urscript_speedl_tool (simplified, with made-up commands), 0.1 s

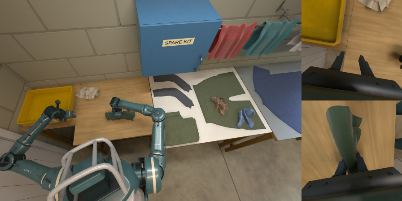R -219 1006 429, -1 100 0, 9 0 -100, 27. L -572 946 383, -3 97 25, 100 0 10, 45. Base. Camera 1080, 2 87 49, 100 -2 0

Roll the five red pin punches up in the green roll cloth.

right: speedl(in_tool([0.000, 0.000, 0.000, 0.00, 0.00, 0.00]), a=5)
right: rq_move(210)
left: speedl(in_tool([0.000, 0.000, 0.000, 0.00, 0.00, 0.00]), a=5)
left: rq_move(151)
set_base([0.026, 0.036, -0.01])
